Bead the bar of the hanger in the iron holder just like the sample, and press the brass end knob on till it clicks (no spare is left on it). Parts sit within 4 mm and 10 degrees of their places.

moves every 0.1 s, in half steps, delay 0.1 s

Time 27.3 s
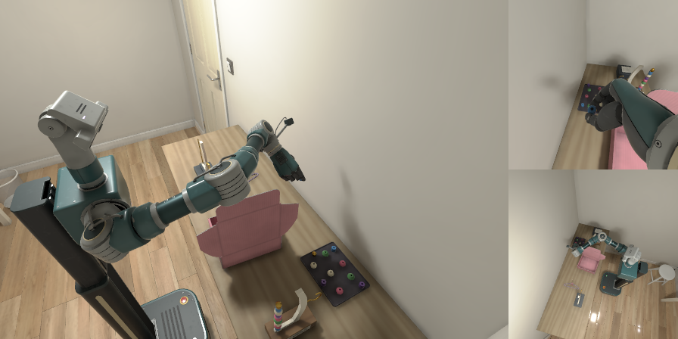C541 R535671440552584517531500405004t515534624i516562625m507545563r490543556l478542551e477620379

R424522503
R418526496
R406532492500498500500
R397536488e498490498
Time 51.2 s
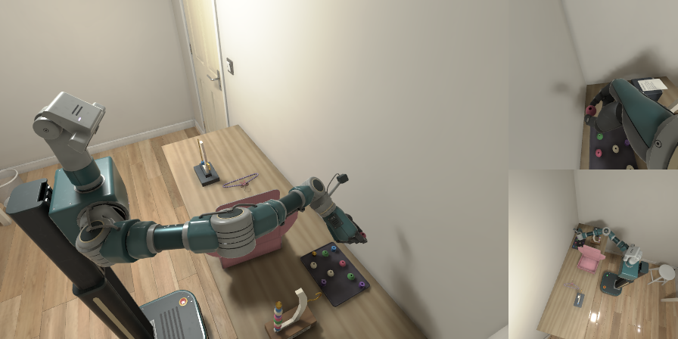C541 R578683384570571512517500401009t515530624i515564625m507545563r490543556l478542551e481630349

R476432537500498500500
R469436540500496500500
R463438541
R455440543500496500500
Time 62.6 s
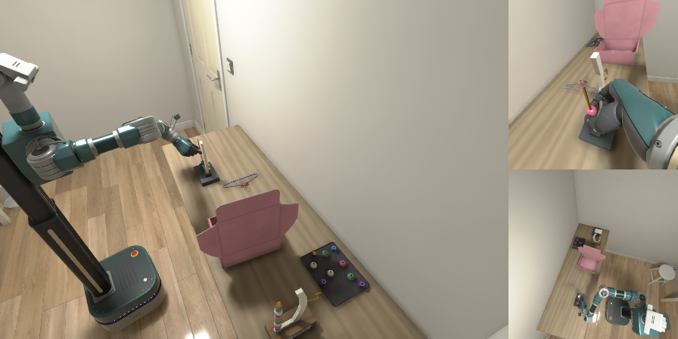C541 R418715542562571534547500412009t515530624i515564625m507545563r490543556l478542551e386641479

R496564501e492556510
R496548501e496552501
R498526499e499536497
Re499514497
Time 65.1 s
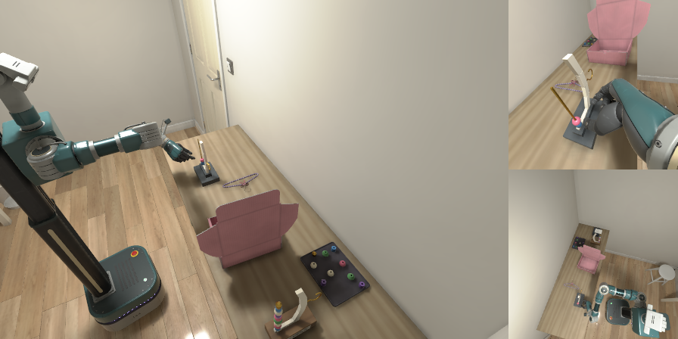C541 R408711533562571534548501412019t515523624i515570625m506544572r490541563l478540558e389644474

R512384479r500500502e502404467
R514382486l501500501e489392472
R519382490e485402471
R522382493r500500501
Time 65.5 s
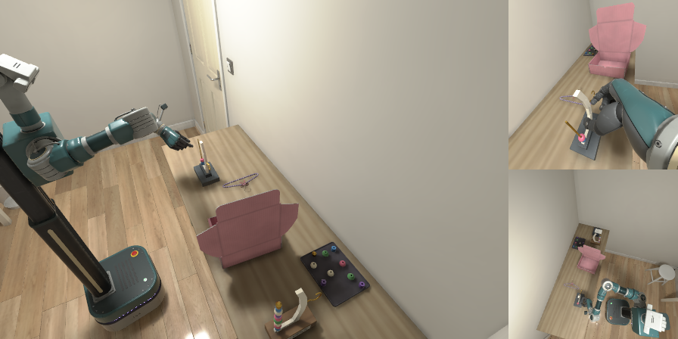C541 R411689529562570534548500412018t515523624i515570625m506544574r490541565l479539559e390625466

R525382494
R529382498e479428471
R530382500500502500500e472426477
R526382503e473438480
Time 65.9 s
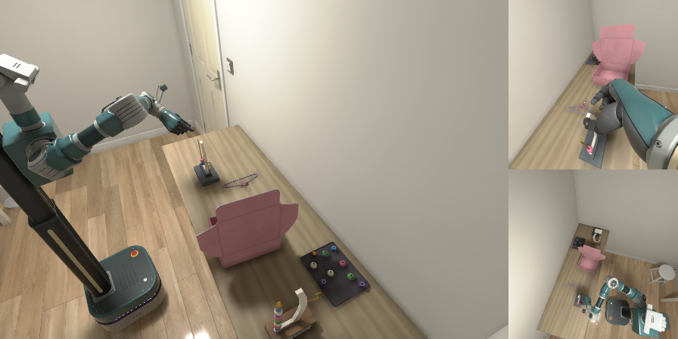C541 R417662528562571534548500412018t515523624i515570625m506544574r490541566l479539560e385605458

R526384503e480456480
R527392501e481464482
R525406501
R515440501
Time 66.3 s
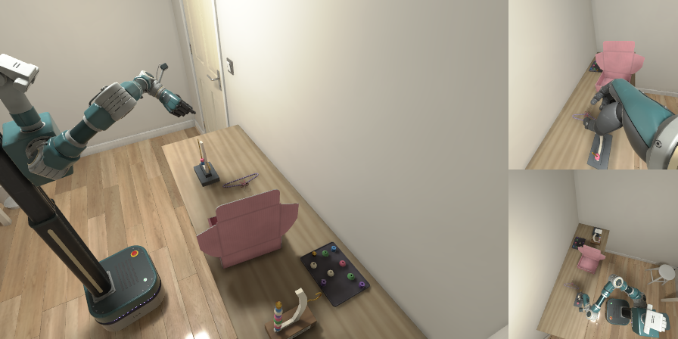C541 R422643528562571534547500412018t515523624i515570625m506544574r490541566l479539560e382598455

R504472501
hold
hold
hold
B500499500
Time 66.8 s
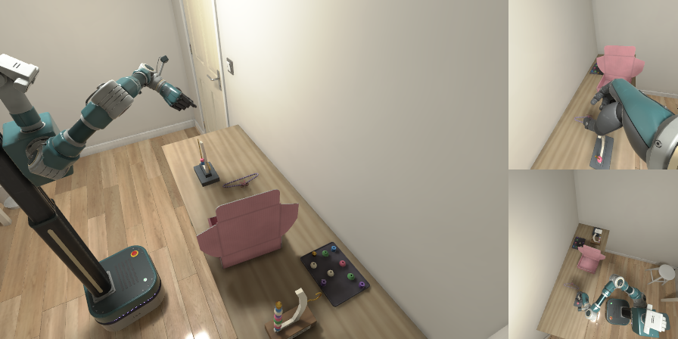C541 R424638529562571534547500412018t515523624i515570625m506544574r490541566l479539560e380596454

B500496499
B501491498
B501484497
B502478496
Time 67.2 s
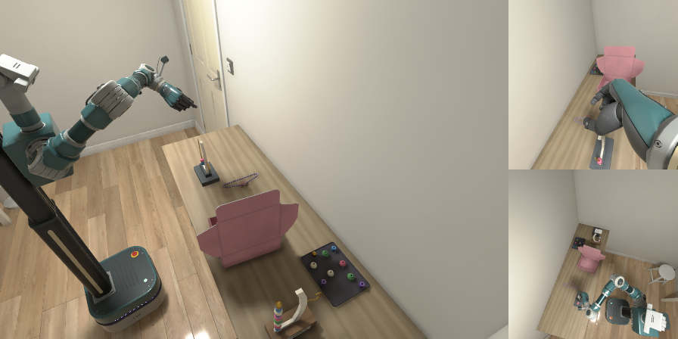C541 R425638527563571533547500412018t515523624i515570625m506544574r490541566l479539560e381596453

B502472495
B503467494
B503462493
B504458492
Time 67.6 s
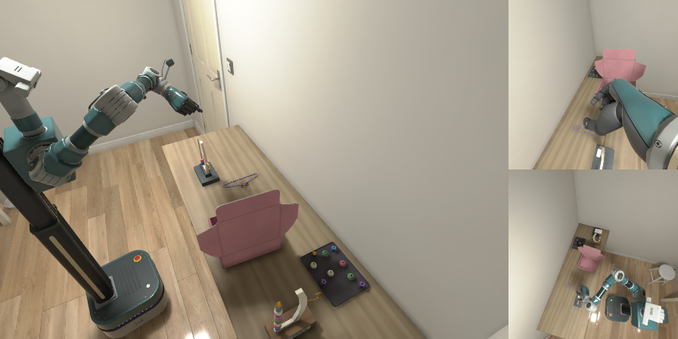C541 R434638516563571532546500411018t515523624i515570625m506544574r490541566l479539560e388596443

B504454491
B504450491
B504446490
B504443489
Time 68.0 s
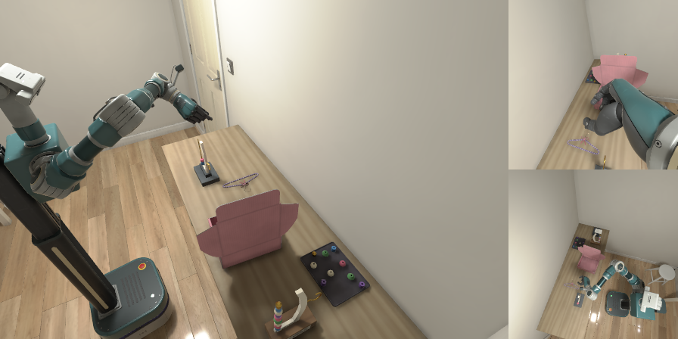C541 R447638497564571531544500410018t515523624i515570625m506544574r490541566l479539560e399596427

B504441488
B504439489
B505438489
B505437488
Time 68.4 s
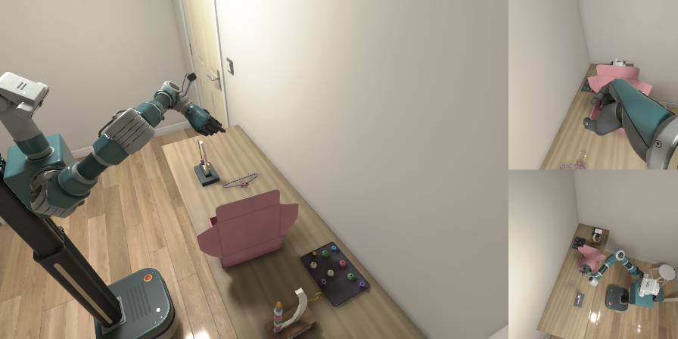C541 R463638473565571529541500409018t515523624i515570625m506544574r490541566l479539560e412596405

B505437488
B505437488
B505438488
B504440488
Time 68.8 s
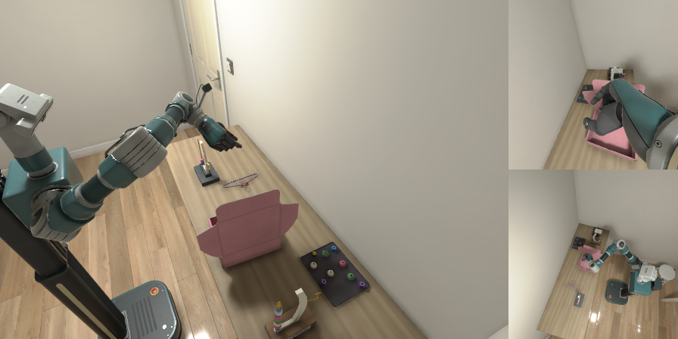C541 R480638447566571527538500407018t515523624i515570625m506544574r490541566l479539560e426596381

B504442489
B504444490
B504447490
B504451491
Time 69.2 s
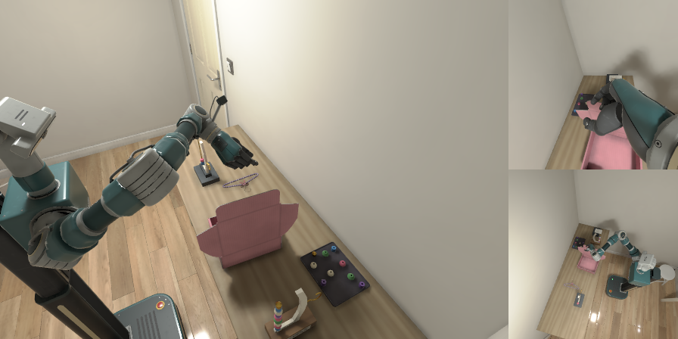C541 R494638423566571525535500406018t515523624i515570625m506544574r490541566l479539560e439596359

B503456492
B503460493
B503465493
B503470494
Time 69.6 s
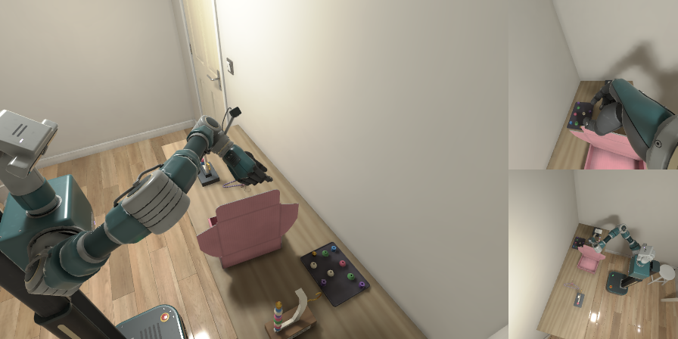C541 R504638405567571523533500406018t515523624i515570625m506544574r490541566l479539560e448596341

B502475495
B501481497
B501487498
B501493499
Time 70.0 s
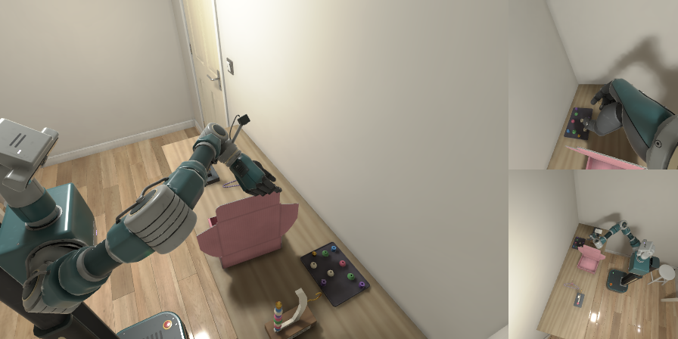C541 R509638395567571523532500405018t515523624i515570625m506544574r490541566l479539560e453596330

hold
hold
hold
hold
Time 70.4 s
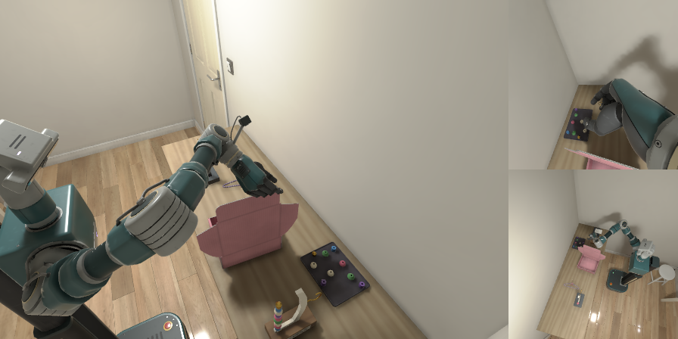C541 R510638394567571522532500405018t515523624i515570625m506544574r490541566l479539560e454596328

hold
hold
hold
hold
R508526487500498500500
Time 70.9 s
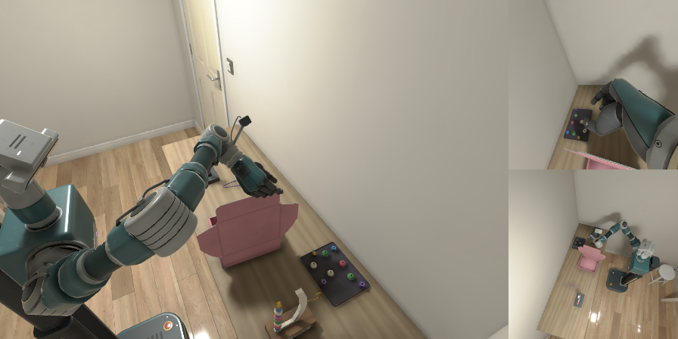C541 R510638394567571522531500405018t515523624i515570625m506544574r490541566l479539560e454596328

R521556471500496500500
R535584453500490500500
R539592450500484500500
R537596450500482500500
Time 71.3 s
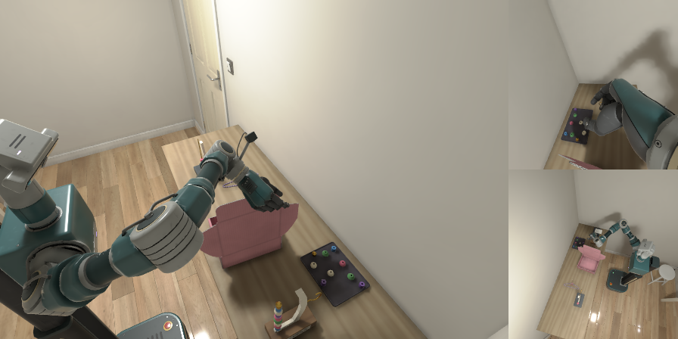C541 R515650388566571526536500407018t515523624i515570625m506544574r490541566l479539560e457600323

R534592455500482500500
R531588463498484500500
R530584471498484500500
R528584479500484500500e520560467
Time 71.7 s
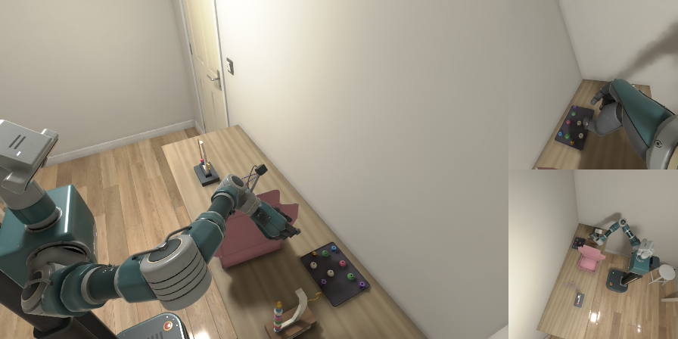C541 R523668379562571533547500411018t515523624i515570625m506544574r490541566l479539560e461609312

R527584484500484500500e519564471
R528588493500484500500
R526588501500484498500
R525588508500486498500
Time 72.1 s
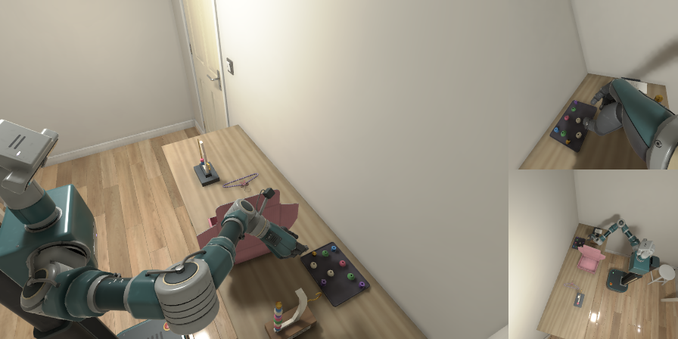C541 R530688377558571540557500418018t515523624i515570625m506544574r490541566l479539560e466623307

R522590514500484500500
R522592522500484500500
R523598529500482500500
R524604535500480498500e512560545
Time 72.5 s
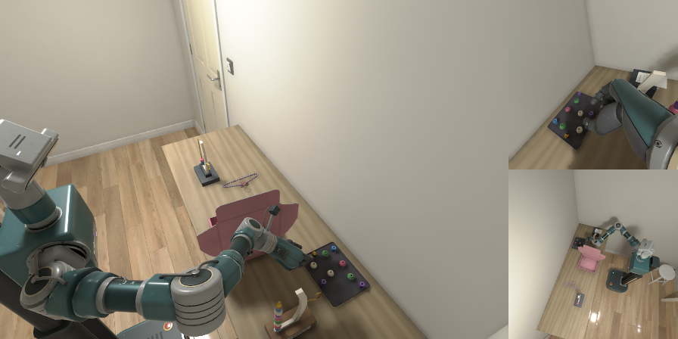C541 R534704380554571546565500424018t515523624i515570625m506544574r490541566l479539560e468631309

R526608537500480498500
R525608541500480500500
R526604537500482500500
R523586530500488500500
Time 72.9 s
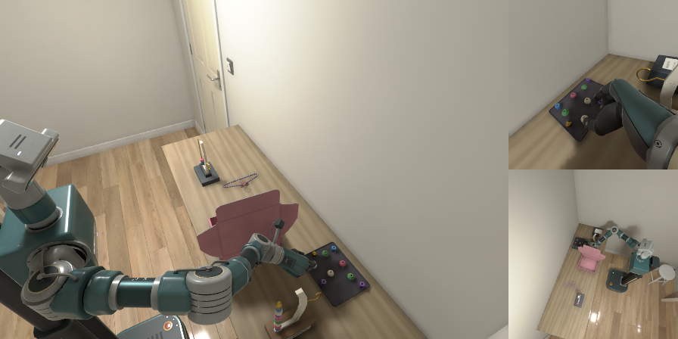C541 R540726388547571553574500433018t515523624i515570625m506544574r490541566l479539560e470644318

R519564522
R510534512
hold
R498498502
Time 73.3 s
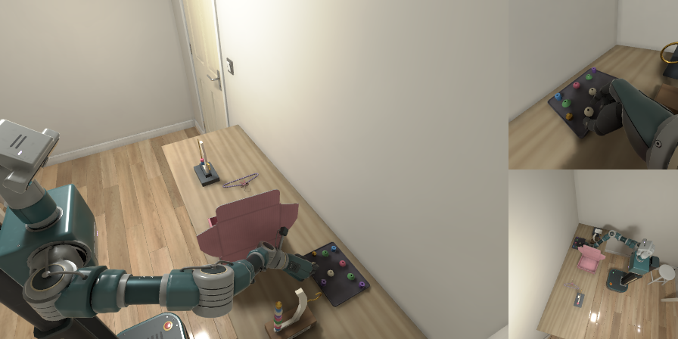C541 R543738392545571554577500436018t515523624i515570625m506544574r490541566l479539560e469655325

hold
hold
R511510504
R523524506
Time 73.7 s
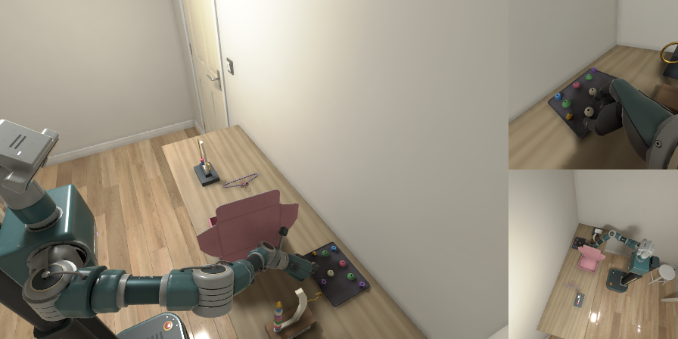C541 R543738392545571554577500436018t515523624i515570625m506544574r490541566l479539560e469655326

R521534506
R511534504t500502500i500498500
R502524500t500505500i500493500
R498512500i500496500
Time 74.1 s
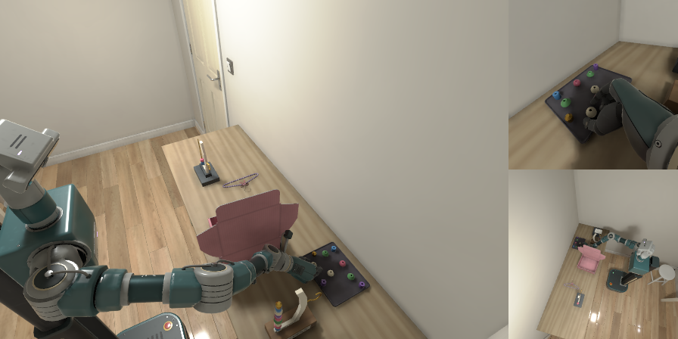C541 R548745393545571554577500436017t515524624i515570625m506544574r490541566l479539560e468661330

Rt500504500i500496500
Rt500504500i500496500
hold
Rt500501500i500499500
Rt500506498i500494498m500500499r500500499l500500499
R498486500t500511497i501490497m500500497r500500497l500500497
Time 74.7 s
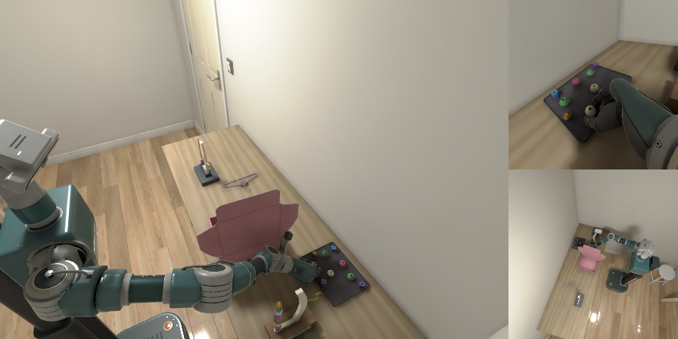C541 R548746393545571554577500436010t515529625i515565626m506544574r490541566l479539560e467662331

R498464500t501512496i502488496
R492438497500502498500t501513496i502487496m500500497r500500497
R483422491500506498500t501512497m500500497r500500497l501500498e510438475
R473410481500510500500m500500497l501501498
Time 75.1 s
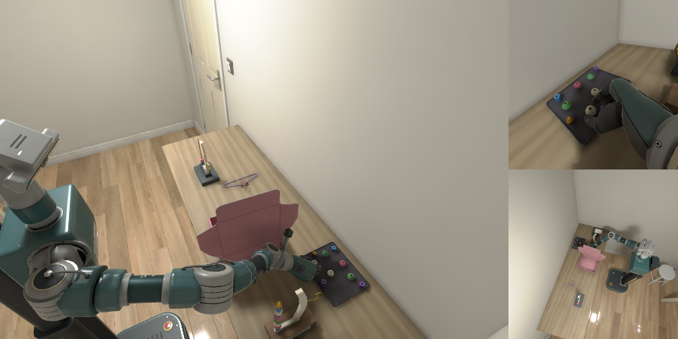C541 R547740393546571554576500435009t515530624i516563625m506544571r490540563l479539557e468658328

R464400473500512500500m500500497r500500497l501501498
R457394466500514500500t501513497i502488497m500500497r500500497l500500498
R454394463500516500500
R452394463500516502500m500500497r500501497l500500498
